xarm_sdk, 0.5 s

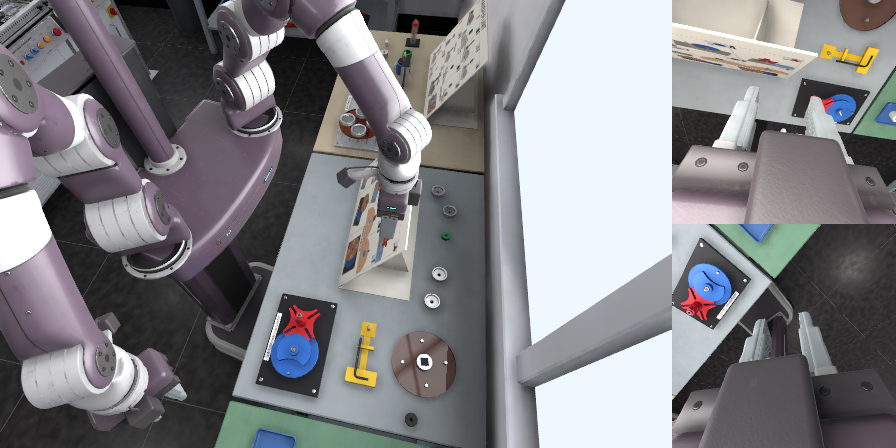R 229 -404 1125, 1 0 -100, -45 -89 0, 33. L 444 38 1117, -1 -1 -100, 19 -98 1, 52. Base. Camera 520 -375 1737, -23 50 -84, 93 38 -3
right.set_servo_cartesian([229.1, -404.3, 1124.9, -179.8, -0.5, -26.7])
right.set_gripper_position(295)
left.set_servo_cartesian([444.4, 38.3, 1116.9, 179.6, 0.6, 11.1])
left.set_gripper_position(467)
base.move(0.0, 0.0, 0.0)

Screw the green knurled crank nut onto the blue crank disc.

right.set_servo_cartesian([229.6, -404.1, 1124.9, -179.9, -0.5, -26.7])
left.set_servo_cartesian([517.5, 118.7, 1096.1, 179.8, 0.1, 33.0])
